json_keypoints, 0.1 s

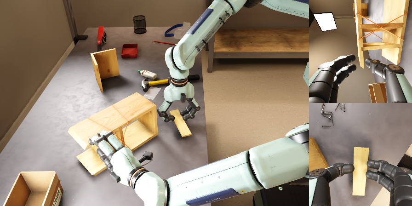R 701 -47 30, 2 -3 -100, -93 -38 -1, 29, tips 0 -27 159, 15 25 160, -15 25 160. L 931 230 152, 74 -67 -11, -8 7 -99, 25, tips 0 24 177, 15 -23 178, -15 -23 178. Camera 674 803 776, 11 -78 -61, -99 -10 -5
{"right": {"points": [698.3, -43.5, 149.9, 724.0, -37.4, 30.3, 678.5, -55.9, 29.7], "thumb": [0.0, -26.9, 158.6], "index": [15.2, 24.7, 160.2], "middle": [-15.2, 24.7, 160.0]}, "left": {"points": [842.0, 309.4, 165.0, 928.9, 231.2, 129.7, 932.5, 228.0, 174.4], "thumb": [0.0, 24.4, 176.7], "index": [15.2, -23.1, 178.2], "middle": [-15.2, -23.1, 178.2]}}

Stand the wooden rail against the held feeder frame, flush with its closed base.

{"right": {"points": [690.3, -28.8, 162.1, 716.4, -33.2, 43.8, 686.2, -49.6, 42.8], "thumb": [0.0, -22.7, 156.9], "index": [15.2, 19.7, 158.1], "middle": [-15.2, 21.3, 159.0]}, "left": {"points": [842.1, 309.7, 164.8, 928.9, 231.5, 129.4, 932.6, 228.3, 174.2], "thumb": [0.0, 24.1, 176.8], "index": [15.2, -23.6, 178.6], "middle": [-15.2, -23.6, 178.6]}}
